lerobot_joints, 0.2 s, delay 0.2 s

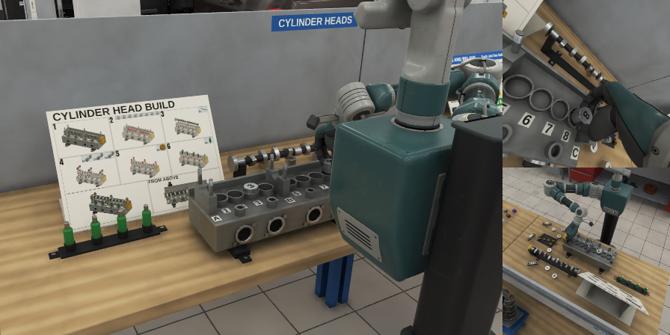R joints 104 55 -103 136 -124 89 -95, 447 -154 135, -1 -17 -99, 100 -9 1, 27, tips 15 24 124, 24 66 126, 6 66 125, -10 43 56, -22 42 51. Torso joints 670. Base. Camera -462 587 640, 79 -44 -42, -48 -88 3
{"j1.pos": 104.2, "j2.pos": 55.1, "j3.pos": -103.3, "j4.pos": 136.3, "j5.pos": -123.8, "j6.pos": 89.4, "j7.pos": -95.4, "grip.pos": 28, "thumb_x.pos": 14.9, "thumb_y.pos": 24.2, "thumb_z.pos": 124.5, "index_x.pos": 23.7, "index_y.pos": 65.7, "index_z.pos": 125.8, "middle_x.pos": 5.6, "middle_y.pos": 66.4, "middle_z.pos": 125.4, "ring_x.pos": -9.8, "ring_y.pos": 42.8, "ring_z.pos": 56.0, "little_x.pos": -22.0, "little_y.pos": 41.7, "little_z.pos": 50.6, "t1.pos": 669.9, "forward.pos": 0.0, "left.pos": 0.0, "turn_left.pos": 0.0}

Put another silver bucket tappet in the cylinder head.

{"j1.pos": 102.3, "j2.pos": 54.3, "j3.pos": -104.4, "j4.pos": 136.7, "j5.pos": -126.2, "j6.pos": 89.3, "j7.pos": -93.7, "grip.pos": 12, "thumb_x.pos": 17.6, "thumb_y.pos": 52.1, "thumb_z.pos": 115.5, "index_x.pos": 22.2, "index_y.pos": 49.9, "index_z.pos": 120.8, "middle_x.pos": 5.6, "middle_y.pos": 55.1, "middle_z.pos": 121.3, "ring_x.pos": -10.0, "ring_y.pos": 42.2, "ring_z.pos": 55.8, "little_x.pos": -21.3, "little_y.pos": 40.8, "little_z.pos": 51.3, "t1.pos": 669.9, "forward.pos": 0.0, "left.pos": 0.0, "turn_left.pos": 0.0}
